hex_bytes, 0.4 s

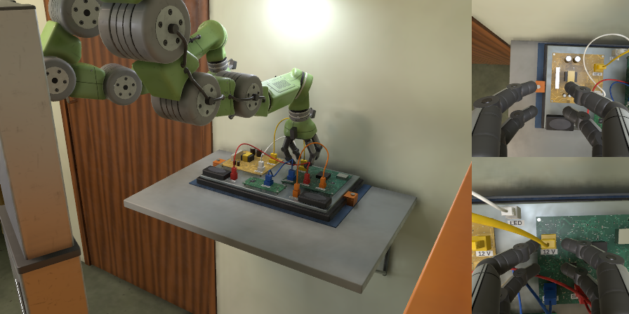R 202 536 1280, 13 98 17, 83 -1 -55, 27, tips 18 -21 147, 18 22 147, -18 22 147, -18 -22 147. L -30 406 1377, 15 96 25, 84 1 -54, 35, tips 19 25 147, 18 -25 147, -18 -25 146, -18 25 147. Base. Camera 618, 0 38 93, 100 0 0

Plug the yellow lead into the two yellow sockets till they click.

7FD7FE7D882880D805C8D800800800800800800800800800800800800800800800800800800B8F800800800800800800800800800800800800800800800
